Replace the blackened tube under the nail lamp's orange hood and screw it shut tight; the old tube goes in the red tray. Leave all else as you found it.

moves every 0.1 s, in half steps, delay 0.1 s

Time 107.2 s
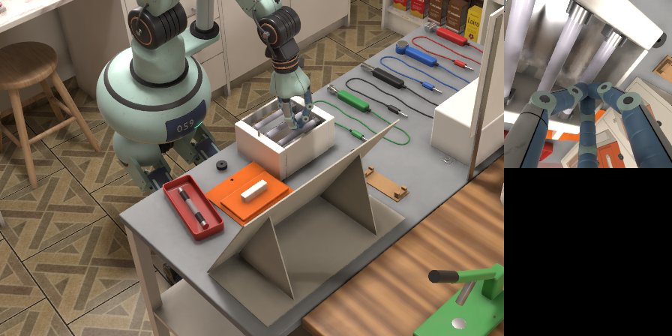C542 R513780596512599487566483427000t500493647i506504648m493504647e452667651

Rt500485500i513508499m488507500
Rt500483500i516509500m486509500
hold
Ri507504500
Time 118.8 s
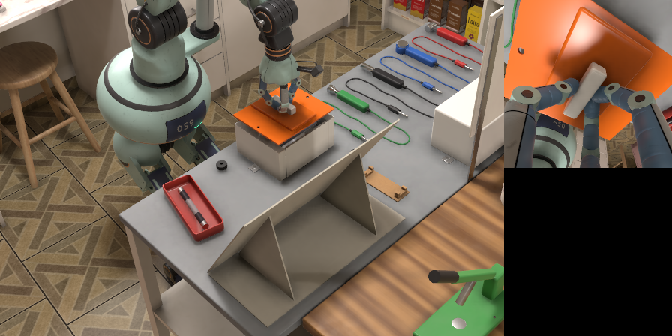C542 R505770602501600504426503433011t500480646i506509642m495509642e449666653

hold
R500502500499502498500
R500508500
R500510500
R500508500
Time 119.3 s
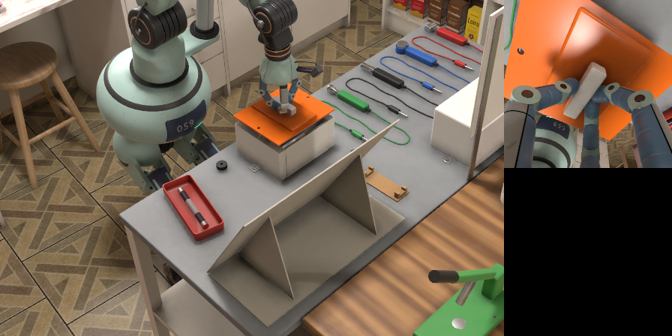C542 R505771602502600504425504434011t500480646i506508642m495509642e449666653

R500508500m514483487
R500510500
R500512500
R500510500
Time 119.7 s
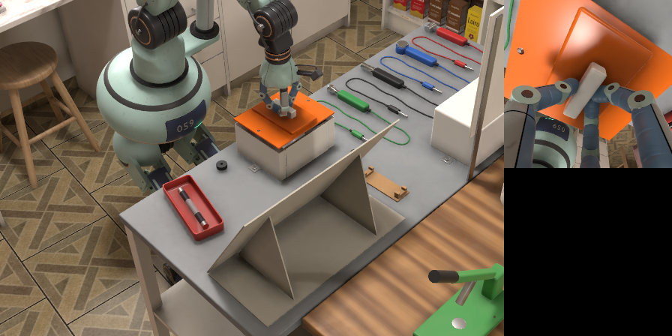C542 R505773602502600504425504434011t500480646i506508642m495508642e450666652

R500510500
R500510500
R500508500
hold
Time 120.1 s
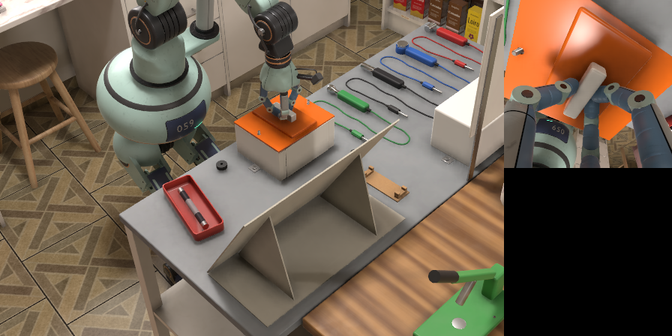C542 R505776602502600504425504434011t500480646i506508642m495508642e451667651

hold
R500500500
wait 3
Rt500515493i490491493m510491493
Rt500503499i498498499m502498499
Rt500498500i501501500m499501500
Rt500496500i503502500m497502500
Rt500494500i508503501m491504501
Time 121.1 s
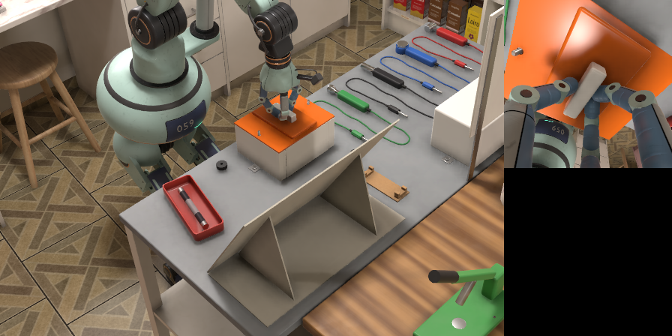C542 R505776602502600504425504434016t500478647i508510643m493510643e451667651

Rt500494499i511503502m486504502
Rt500498500i511502503m487503503
Ri508501502m492501502
R500492500t500497501i508503502m493502502
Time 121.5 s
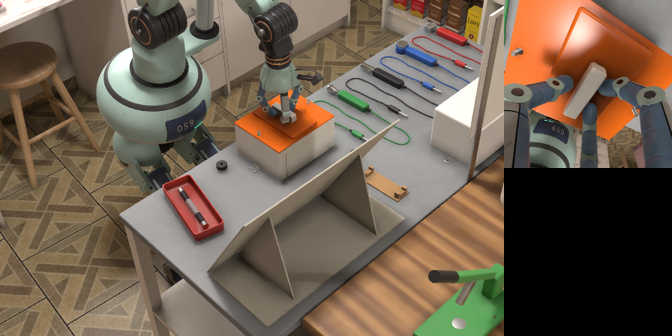C542 R505776602502600504425504434033t500473646i518512645m480513645e451667651

R500474500500496500500t500497500i506503501
R508458498500480500500i505502501m496501501
R531454493500448500500
R557462486498420501500
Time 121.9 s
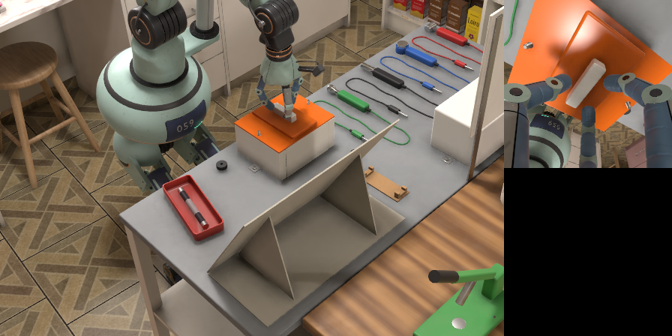C542 R506770602501600504433504426042t500471646i525515647m475515647e450666652

R582480480498408501500
R594496477498406501500
R596506476497408499500
R590512478499408498500
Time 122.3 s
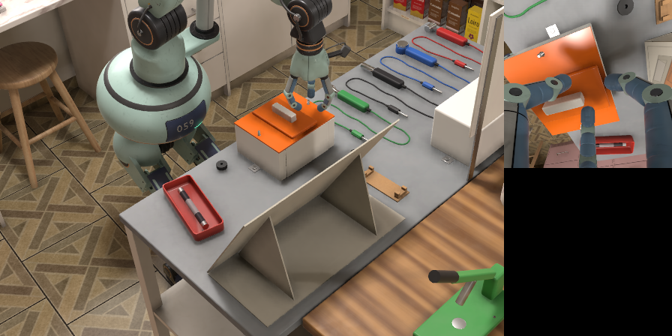C542 R527766597498600502504502400043t500470646i526515647m475514647e462673645

R582522480499406498500
R571536482498406497500
R561552484498406497500
R548562487498408497500
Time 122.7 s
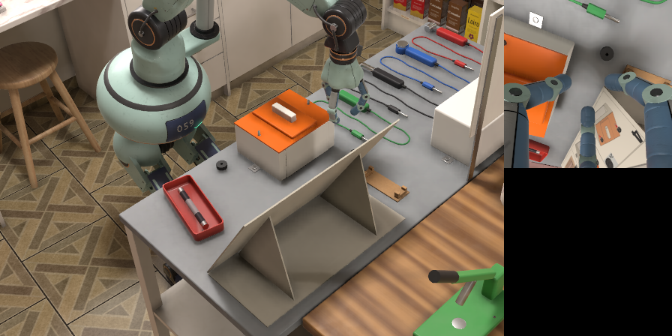C542 R542774593499600501568502427043t500470646i526515647m475514647e475684639

R537572491499410498500
R526574493499422498500
R514560496499450498500
R504540500499472498500
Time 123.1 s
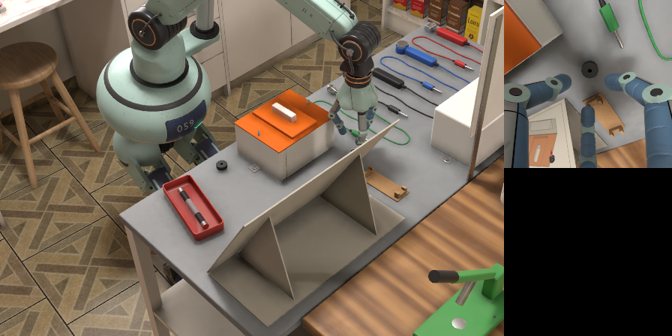C542 R548787592499600501595501470043t500470646i526515647m475514647e481690636

R500518500
R500504500
hold
hold
R500514500
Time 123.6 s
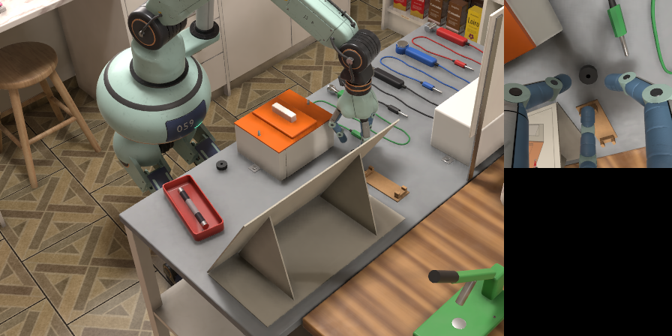C542 R549791592500600500597500478043t500470646i526515647m475514647e482692635

R499528503
R499538503
R501540502
R500536500
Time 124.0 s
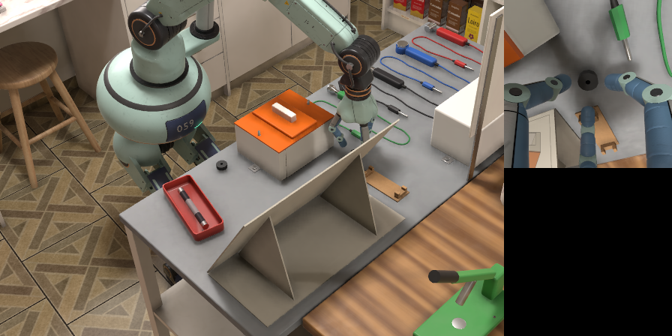C542 R549796592500600500597500478043t500470646i526515647m475514647e484694634

R500528500
R500516500
hold
hold
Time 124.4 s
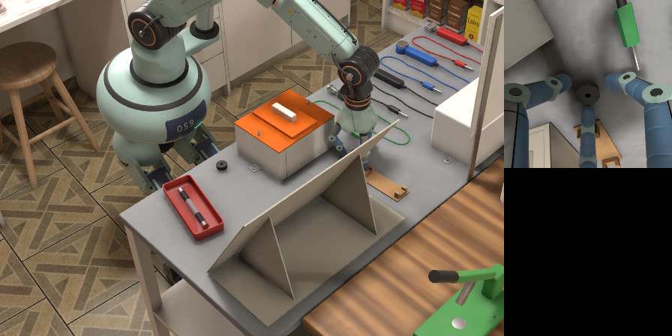C542 R549802592500600500597500477043t500470646i526515647m475514647e485696633

Rt500511500i489494500m511494500
hold
Rt500511500i490494500m507496500
Rt500504498i494496497m506496497
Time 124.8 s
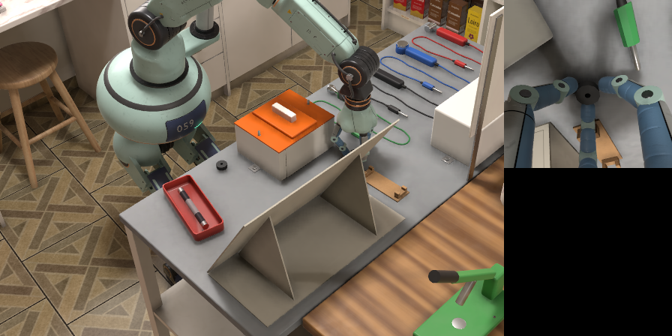C542 R549802592500600500597500477025t500480647i518510647m483510647e485696633

Rt500509496i487493493m513492493
Rt500514493i481489488m520488488
Rt500515493i481489489m520489488
Ri482490489
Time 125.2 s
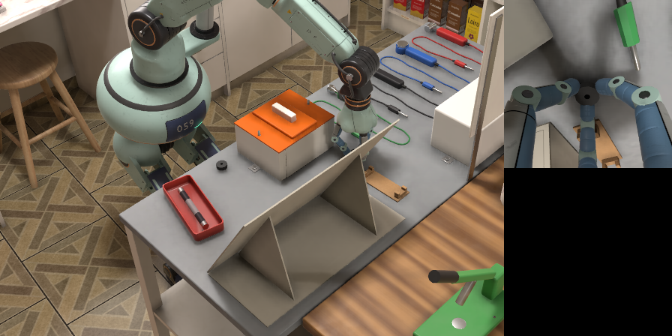C542 R549802592500600500597500477021t500481646i516509646m483509646e485696633

hold
Ri482491490
hold
R500488500500496500500
R498466501500490500500
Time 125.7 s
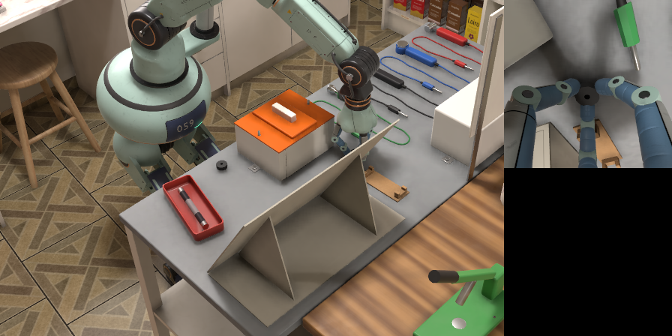C542 R549802592500600500598500478021t500481646i516508646m484509646e485696633

R495446503500468500500
R493432507500434500500
R490426511500412500500
R487424513498402501500
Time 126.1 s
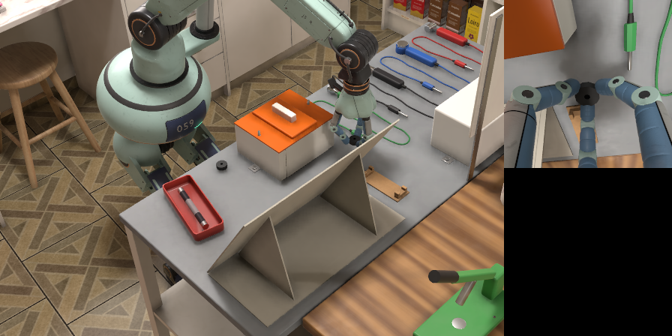C542 R547790593500600500599500513021t500481646i516509646m484509646e482691635

R482428516498400501500
R476436522499400503500
R471448529501400502500
R465458535501400502500
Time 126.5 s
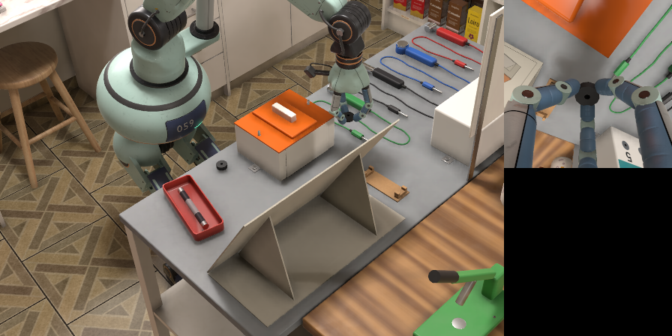C542 R543775597500600500564500577021t500481646i516509646m484509646e475683640

R459468540499400503500
R451478546499400503500
R445488552501400502500
R442492554500400500500
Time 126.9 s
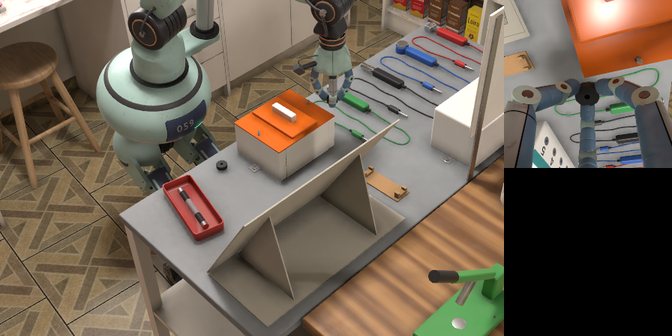C542 R533769607500600500494500600021t500481646i516509646m484509646e465674647

R446498550500404500500
R453506543501408502500
R469520530501428502500
R487532513501462502500
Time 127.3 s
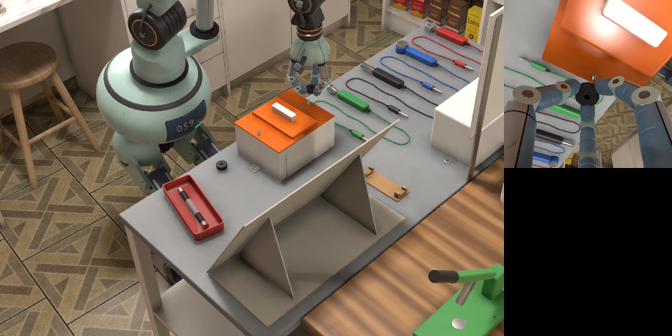C542 R522770617501600500427500569021t500481646i516509646m484509646e454667655

R497530502
R500518500t500515493i482492491
R500504500
hold
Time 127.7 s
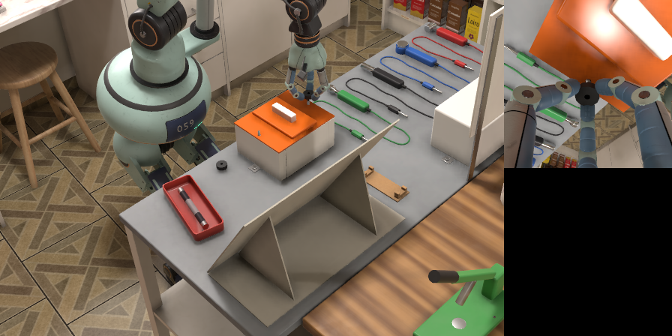C542 R521774618500600500424500565021t500482646i516509646m484509646e455668654

hold
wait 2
R502504499
R501508497
R499510498
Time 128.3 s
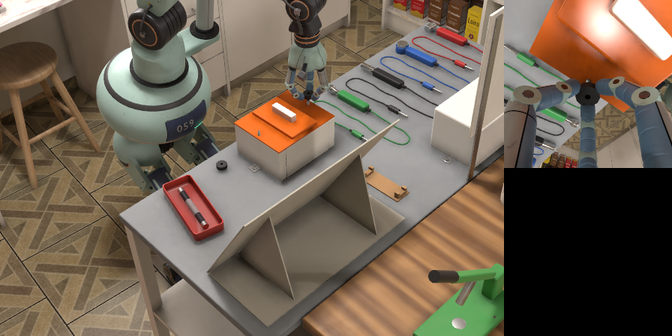C542 R521775617500600500424500566021t500482646i516509646m484509646e456668653

R500510500
R501510502
R500512500
R500510500
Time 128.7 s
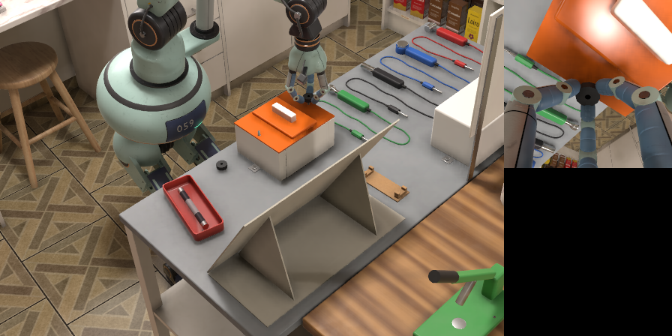C542 R521777617500600500425500566021t500482646i516509646m484509646e457668653

hold
hold
R501502502500546500500
R501504502500592500500
